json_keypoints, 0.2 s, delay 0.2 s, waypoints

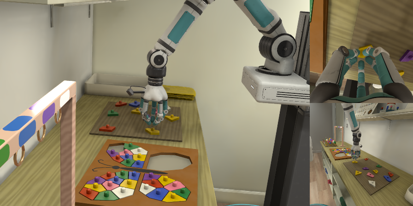R 541 129 827, 0 2 -100, -60 -80 -1, 22, tips 0 -19 146, 18 -6 146, 11 15 147, -11 15 146, -18 -6 147. Base. Camera 493 1521 1313, 3 -96 -28, -100 -5 7
{"arm": {"points": [540.9, 127.6, 946.8, 554.1, 146.4, 827.1, 528.6, 112.5, 826.5], "thumb": [0.0, -19.4, 146.4], "index": [18.1, -5.7, 146.5], "middle": [11.2, 15.4, 146.9], "ring": [-11.5, 15.4, 146.4], "little": [-18.3, -6.2, 146.5]}, "base": [0.0, 0.0, 0.000]}

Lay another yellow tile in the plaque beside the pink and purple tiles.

{"arm": {"points": [536.7, 117.3, 936.7, 550.4, 136.0, 817.0, 525.0, 101.8, 816.4], "thumb": [0.0, -19.1, 145.7], "index": [18.9, -5.8, 146.7], "middle": [11.2, 15.3, 146.9], "ring": [-11.4, 15.3, 145.8], "little": [-18.1, -6.2, 145.8]}, "base": [-0.4, -0.2, 0.000]}
